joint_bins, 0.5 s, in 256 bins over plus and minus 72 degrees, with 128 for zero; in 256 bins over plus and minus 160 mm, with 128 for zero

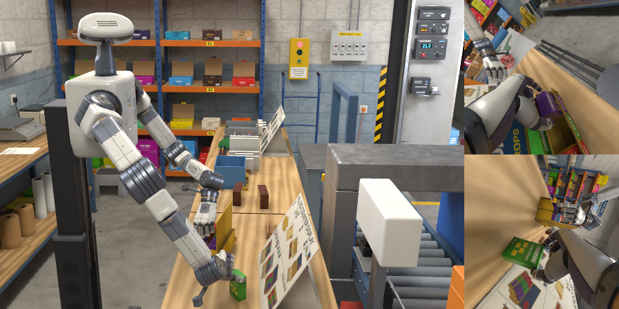R joints 60 51 -123 62 20 55 -35, 508 -296 84, 71 46 -53, -54 84 0, 33, tips 15 14 124, 15 80 125, 6 44 64, -10 41 57, -21 41 52. L joints 30 16 -66 89 60 -62 -52, 380 -67 89, 5 0 -100, 25 97 1, 47, tips 15 -4 124, 15 -89 126, 6 -44 66, -9 -41 59, -22 -40 53. Torso joints 913. Base. Camera 500 -1611 890, -1 96 -29, 100 1 1

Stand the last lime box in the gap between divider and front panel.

136 145 129 163 126 106 127 48 128 128 128 128 128 128 128 128 128 128 128 128 128 128 128 128 130 128 134 127 126 132 130 128 127 128 128 128 128 128 128 133 127 128 132 127 128 129 128 128 128 128
